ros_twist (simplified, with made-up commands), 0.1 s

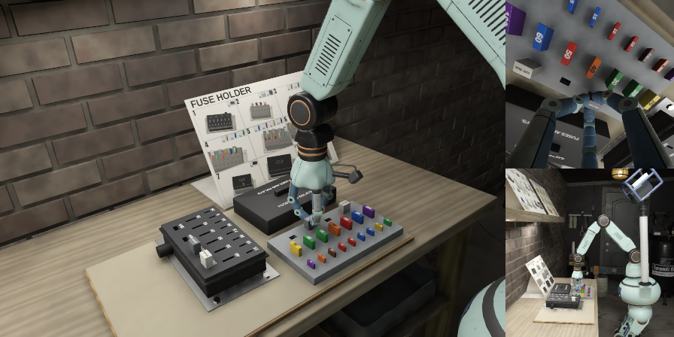R 430 97 58, 0 0 -100, -10 100 0, 8, tips 0 -9 145, 12 6 146, -13 7 146. Base. Camera -175 546 555, 80 -41 -44, -48 -87 -6

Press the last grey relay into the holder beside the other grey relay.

twist: {linear: {x: 0.008, y: 0.021, z: 0.103}, angular: {x: 0.00, y: 0.00, z: 0.17}}
gripper: {position: 0.027}
thumb: {thumb_x: 0.000, thumb_y: 0.000, thumb_z: 0.000}
index: {index_x: 0.000, index_y: 0.000, index_z: 0.000}
middle: {middle_x: 0.000, middle_y: 0.000, middle_z: 0.000}
cmd_vel: {linear: {x: 0.000, y: 0.000}, angular: {z: 0.00}}
